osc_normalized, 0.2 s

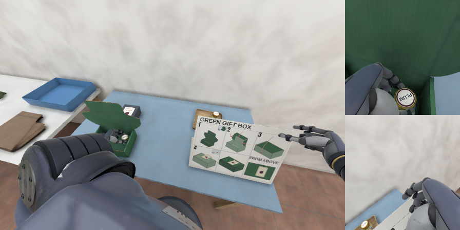R 549 -171 328, 42 72 -56, 87 -50 1, 44, tips 15 6 125, 15 88 126, 6 44 74, -10 40 66, -21 39 59. L 247 501 57, 59 -37 -72, -53 -85 0, 24, tips 15 -21 124, 15 -73 125, 6 -45 63, -10 -43 55, -22 -42 50. Base. Head 35 48. Camera 115 46 675, 55 38 -74, 57 -82 0

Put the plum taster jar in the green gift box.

[0.000, 0.000, 0.000, 0.000, 0.000, 0.000, 0.07, 0.000, 0.000, 0.000, 0.000, 0.000, 0.000, 0.000, 0.000, 0.000, 0.000, 0.000, 0.000, 0.000, 0.000, 0.000, 0.004, 0.003, -0.014, 0.000, 0.000, 0.000, 0.82, 0.000, 0.000, 0.000, 0.000, 0.000, 0.000, 0.000, 0.000, 0.000, 0.000, 0.000, 0.000, 0.000, 0.000, 0.000, 0.000, 0.000, 0.000, 0.000, 0.000]
